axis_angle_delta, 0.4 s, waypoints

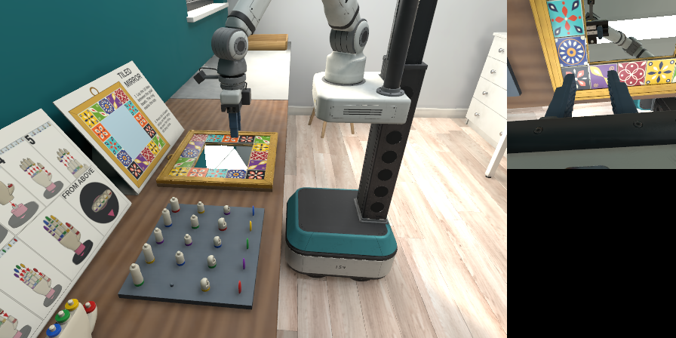R 409 459 144, -1 0 -100, 0 -100 0, 36. Base. Camera 262 1230 502, 11 -84 -53, -99 -11 -3

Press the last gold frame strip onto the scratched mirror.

position: -0.4 -0.4 -0.1; rotation: -0.80 0.60 -0.01 0.3
base: 0.0 0.0 0.0
